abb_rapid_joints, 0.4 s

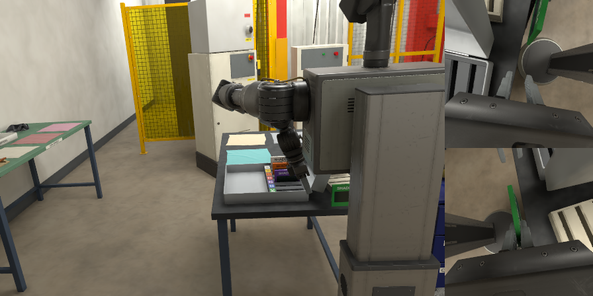R joints 76 29 -117 136 -32 -34 81, 289 -44 92, -1 57 -82, 100 1 0, 9. L joints 88 28 -124 140 -45 -31 97, 300 123 96, 0 -34 -94, -100 0 0, 28. Torso joints 792. Base. Camera -895 366 662, 95 6 -31, 4 -100 -6
T_ROB_R: MoveAbsJ [76.2,28.8,-117.3,135.9,-31.9,-34.2,80.6], vmax, fine, tool0;
T_ROB_R: g_MoveTo 8.6;
T_ROB_L: MoveAbsJ [88.3,27.6,-123.9,140.1,-44.9,-31.2,96.8], vmax, fine, tool0;
T_ROB_L: g_MoveTo 27.6;
Set_torso [792.1];
Set_base [0.0,0.0,0.0];

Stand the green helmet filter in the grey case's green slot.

T_ROB_R: MoveAbsJ [74.7,26.4,-118.1,135.0,-31.0,-36.7,81.1], vmax, fine, tool0;
T_ROB_R: g_MoveTo 5.8;
T_ROB_L: MoveAbsJ [86.3,16.3,-123.5,139.2,-46.7,-35.7,107.2], vmax, fine, tool0;
Set_base [-0.1,0.0,0.0];
